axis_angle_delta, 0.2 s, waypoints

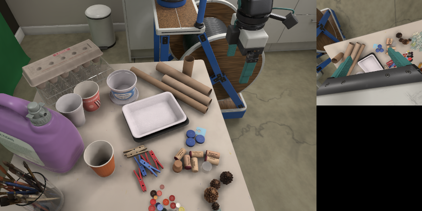R 163 756 281, -5 2 -100, 2 100 2, 105. Camera 424 1192 666, -6 -63 -78, -100 9 1

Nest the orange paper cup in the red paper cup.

position: 1.7 0.8 -0.7; rotation: 0.35 0.84 -0.42 8.3
